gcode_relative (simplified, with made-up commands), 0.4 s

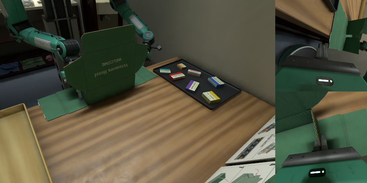R 443 -109 778, 40 -3 -92, -7 -100 0, 4. L 330 304 739, 46 -63 -63, 3 -70 72, 0. Base. Camera 1086 -279 1279, -64 48 -61, 58 81 4

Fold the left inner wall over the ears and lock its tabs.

T1 G91 G1 X0.0 Y0.0 Z0.0 A0.0 B0.0 C0.0 S0.0
T2 G91 G1 X0.8 Y-2.8 Z-1.8
